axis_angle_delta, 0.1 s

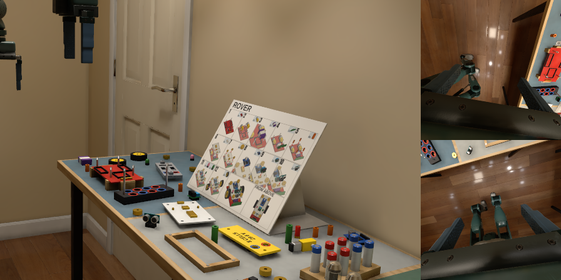R 404 -99 409, 0 0 -100, 0 -100 0, 110. L 321 419 290, 1 0 -100, 99 -16 1, 110. Base. Camera 106 -1149 471, 49 85 -20, 87 -49 5

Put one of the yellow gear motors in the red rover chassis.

right position: 0.1 0.0 0.0; rotation: -0.40 0.91 -0.11 0.1
left position: 0.1 0.0 0.0; rotation: -0.42 0.91 -0.02 0.1
base: 3.7 2.2 -0.1
